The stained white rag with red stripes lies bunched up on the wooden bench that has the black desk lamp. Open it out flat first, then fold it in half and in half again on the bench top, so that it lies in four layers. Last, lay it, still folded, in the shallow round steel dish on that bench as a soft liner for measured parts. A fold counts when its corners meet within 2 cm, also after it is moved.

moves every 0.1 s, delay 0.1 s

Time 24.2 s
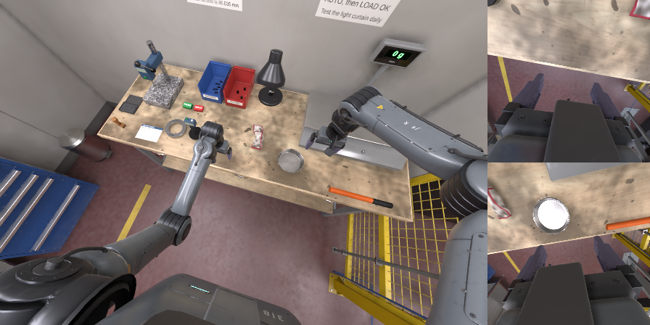C569 R581664325500600500596500471094e595565258 L469692333500600500596500471094e439650248

hold
B502500496
B506500485
B512500470
B518500456
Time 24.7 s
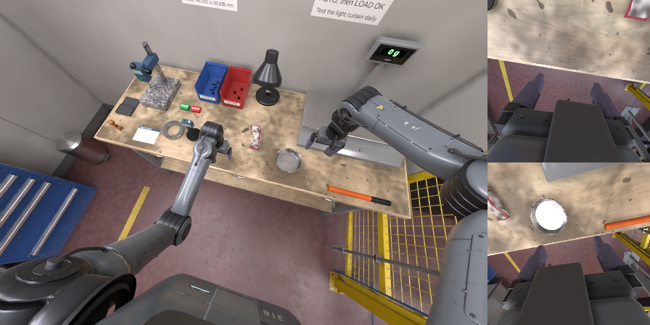C568 R587662329500600500595500470094e600562262 L475690338500600500595500470094e444647254

B523501446
B526502437
B528503432
B529503430
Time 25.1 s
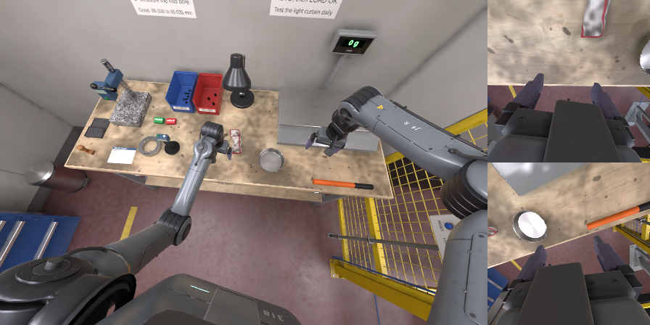C569 R589661320500600500594500467094e600561253 L477689333500600500594500467094e443646250

B528502431
B526502435
B523502444
B519502454
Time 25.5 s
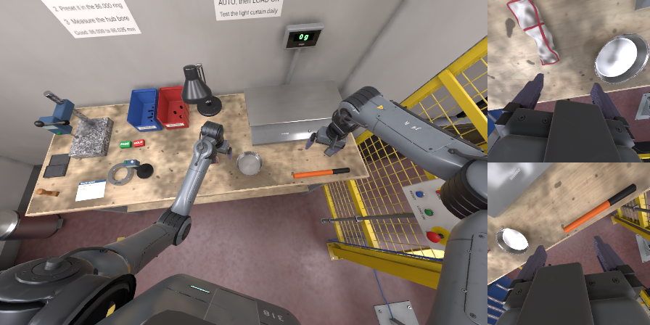C569 R588663325500600500595500469094e600563259 L477691336500600500595500469094e444648252

B514501467
B508501481
hold
hold
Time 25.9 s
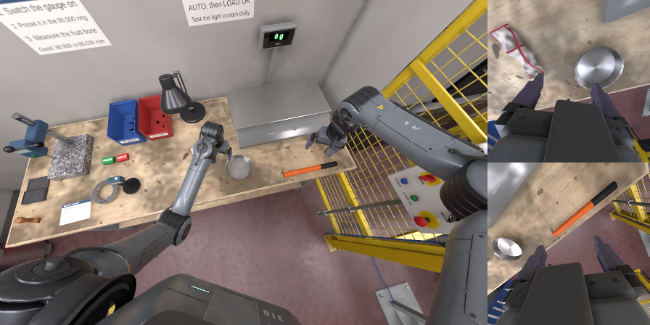C569 R583660328500600500596500473094e598561262 L471688334500600500596500473094e442646249

hold
hold
hold
hold
L488508504502491500460
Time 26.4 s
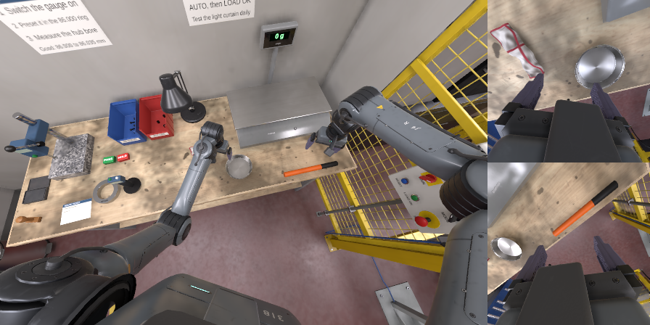C568 R581661330500600500596500472094e596562264 L469689336500600500596500472094e440647252

L476517509504482500460
L467522511505476500460
L465523512506474500500
L466523512506475501500
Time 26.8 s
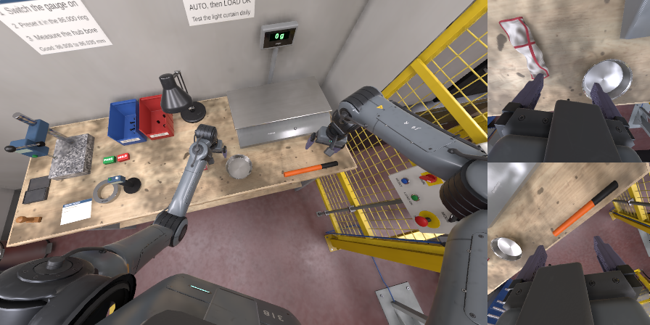C568 R581661330500600500596500472094e596562264 L458697341499600506600501501094e434648250

L469521511505477501460
L474517509504481500460
L480513507503485500468
L489507503502492501500
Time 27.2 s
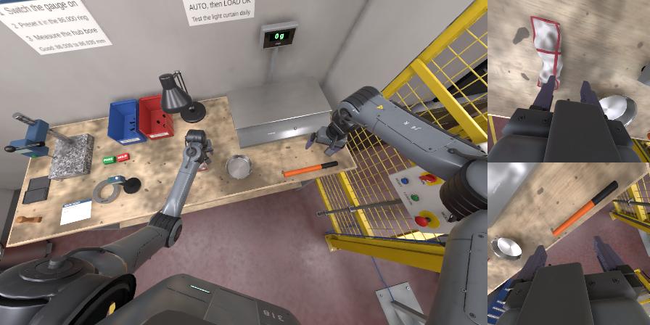C568 R581661330500600500596500472094e596562264 L445706345496599512594500533037e432648250

hold
L500500500
L501500500500500500500
L500502501499500500500
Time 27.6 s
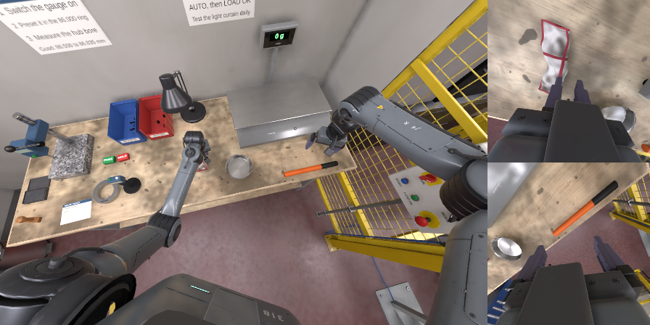C568 R581661330500600500596500472094e596562264 L443707345494599513593500537026e431648250

L495511506493499500500
L491520511487499501497
L493524511489500501500
L496526506495500500500
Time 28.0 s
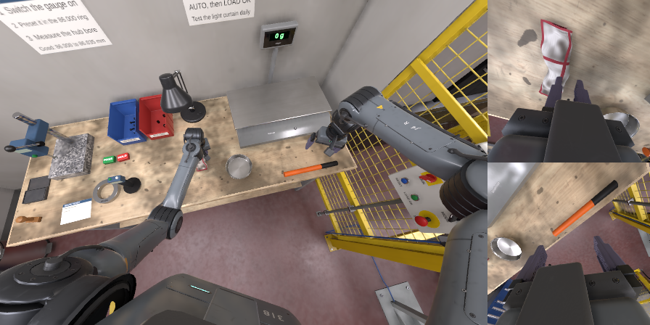C568 R581661330500600500596500472094e596562264 L441713349494600500592506538026e433644262

L498524501
L500517500500500500500
L500509501
hold
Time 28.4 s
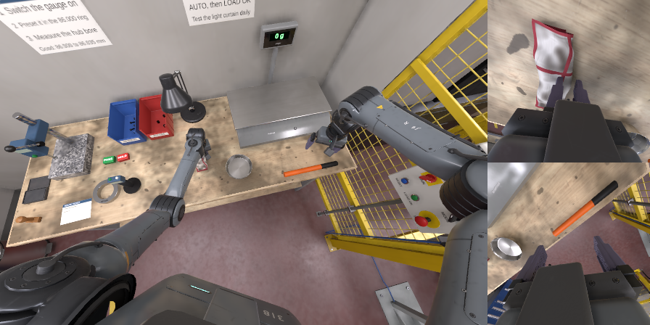C568 R581661330500600500596500472094e596562264 L440722349494600497592507538023e435642265

L500500500
hold
hold
L500502500
L500504500
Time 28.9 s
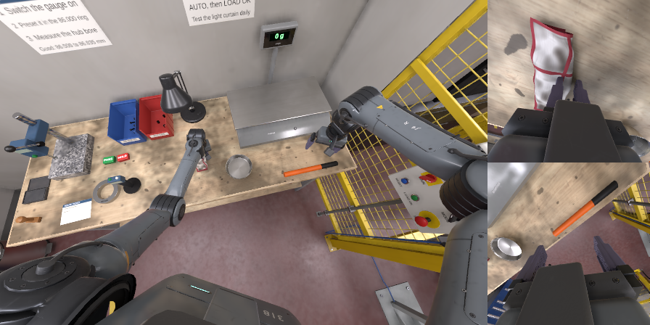C568 R581661330500600500596500472094e596562264 L440723350494600497592507538023e435642265

L500504500
L500504500
L500504500
L500504500
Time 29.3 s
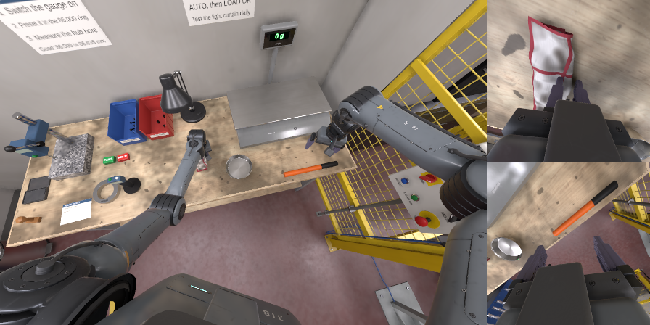C568 R581661330500600500596500472094e596562264 L440725350494600497592507538023e435641266

L500500500
hold
hold
hold
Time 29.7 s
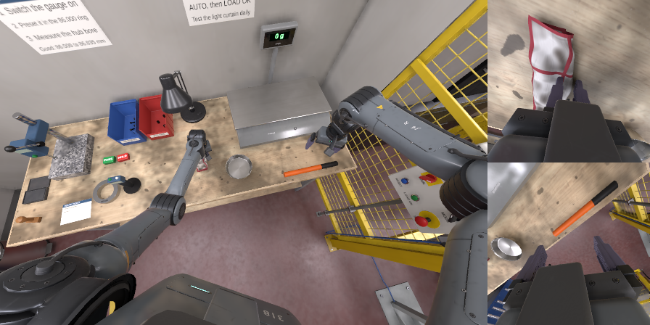C568 R581661330500600500596500472094e596562264 L440725350494600497592507538023e435641266

hold
hold
hold
L500502499
L500503499500500500492
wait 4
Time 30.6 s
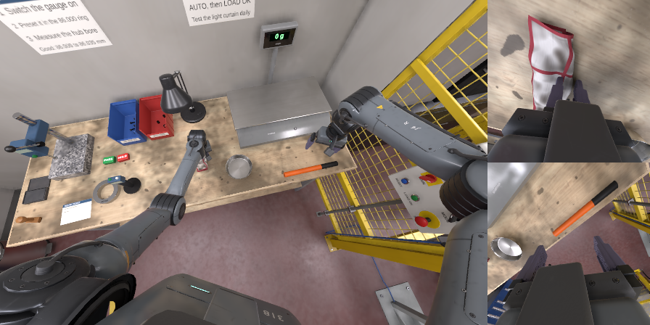C568 R581661330500600500596500472094e596562264 L440725350493600497592507538016e435641266

hold
L500502499500500500492
L499502498499500501492
L497503497499500502500
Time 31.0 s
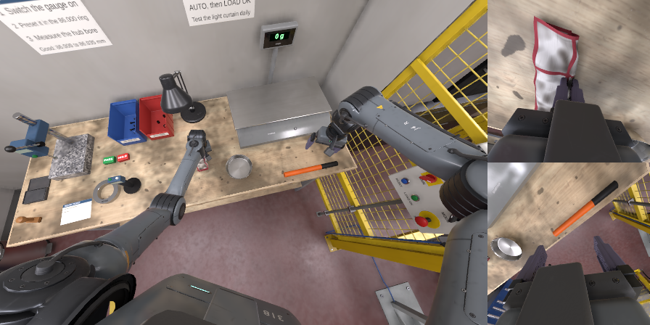C568 R581661330500600500596500472094e596562264 L440725350493600497592507538008e435641266

L495503497498500504500
L495502496498500505500
L496502497
L498502498499500501500
